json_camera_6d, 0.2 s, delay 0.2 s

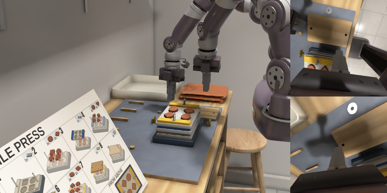R 107 5 1513, -2 97 23, 83 15 -54, 0. L 231 -34 1383, 4 90 43, 95 9 -29, 0. Base. Camera 548, -1 -95 -31
{"right": {"position": [0.107, 0.005, 1.513], "rotation": [0.560, -0.180, 0.809, 0.828, 0.149, -0.540], "gripper": 0.000}, "left": {"position": [0.231, -0.034, 1.383], "rotation": [0.300, -0.417, 0.858, 0.953, 0.094, -0.288], "gripper": 0.000}, "base": [0.000, 0.000, 0.000]}

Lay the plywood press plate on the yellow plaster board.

{"right": {"position": [0.090, 0.016, 1.514], "rotation": [0.297, -0.193, 0.935, 0.954, 0.103, -0.282], "gripper": 0.000}, "left": {"position": [0.288, 0.005, 1.429], "rotation": [0.295, -0.469, 0.832, 0.953, 0.084, -0.291], "gripper": 0.000}, "base": [0.000, 0.000, 0.000]}
